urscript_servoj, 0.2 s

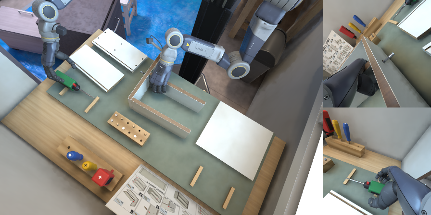R joints 60 65 -82 57 90 -52 -2, 599 -346 127, -7 39 -92, 100 -3 -9, 60, tips 15 9 124, 21 85 126, 4 85 125, -13 85 122, -27 83 111. L joints -1 19 -61 95 -19 -94 55, 400 -5 70, -2 16 -99, -100 0 2, 10, tips 8 -34 123, 21 -59 125, 6 -59 125, -13 -57 122, -27 -56 109. Torso joints 682. Base. Camera 751 179 840, -33 -14 -93, -55 83 7
servoj([1.0431, 1.1402, -1.4382, 1.0035, 1.5654, -0.9017, -0.0322]) # right
rq_move(94) # right
set_thumb([0.015, 0.009, 0.124]) # right
set_index([0.021, 0.085, 0.126]) # right
set_middle([0.004, 0.085, 0.125]) # right
set_ring([-0.013, 0.085, 0.122]) # right
set_little([-0.027, 0.083, 0.111]) # right
servoj([-0.0106, 0.3364, -1.0614, 1.6574, -0.3282, -1.6349, 0.9594]) # left
rq_move(229) # left
set_thumb([0.008, -0.034, 0.123]) # left
set_index([0.021, -0.059, 0.125]) # left
set_middle([0.006, -0.059, 0.125]) # left
set_ring([-0.013, -0.057, 0.122]) # left
set_little([-0.027, -0.056, 0.109]) # left
set_torso([0.682])
set_base([0.000, 0.000, 0.0000])

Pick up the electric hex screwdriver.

servoj([1.0131, 1.1280, -1.4126, 0.9399, 1.5623, -0.8550, -0.1831]) # right
rq_move(93) # right
set_thumb([0.015, 0.010, 0.124]) # right
set_index([0.021, 0.084, 0.126]) # right
set_little([-0.027, 0.087, 0.109]) # right
servoj([-0.0078, 0.3327, -1.0646, 1.6539, -0.3291, -1.6300, 0.9547]) # left
rq_move(255) # left
set_thumb([0.017, -0.081, 0.094]) # left
set_index([0.019, -0.031, 0.111]) # left
set_middle([0.005, -0.046, 0.120]) # left
set_ring([-0.012, -0.051, 0.120]) # left
set_little([-0.027, -0.054, 0.108]) # left
set_base([0.000, 0.000, -0.0001])
